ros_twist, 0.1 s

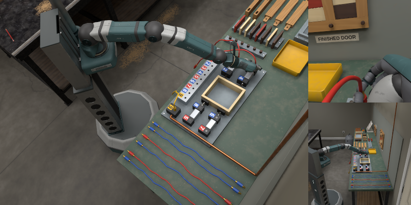R 865 -278 901, 70 27 -66, 43 -90 9, 0, tips 19 38 103, 19 54 106, 7 44 63. Base. Camera 327 -1014 2100, -3 50 -87, 96 -22 -16

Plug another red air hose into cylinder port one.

twist: {linear: {x: 0.010, y: 0.000, z: -0.020}, angular: {x: 0.00, y: 0.00, z: 0.00}}
gripper: {position: 0.000}
thumb: {thumb_x: 0.000, thumb_y: 0.000, thumb_z: 0.000}
index: {index_x: 0.000, index_y: 0.000, index_z: 0.000}
middle: {middle_x: 0.000, middle_y: 0.000, middle_z: 0.000}
cmd_vel: {linear: {x: 0.000, y: 0.000}, angular: {z: 0.00}}
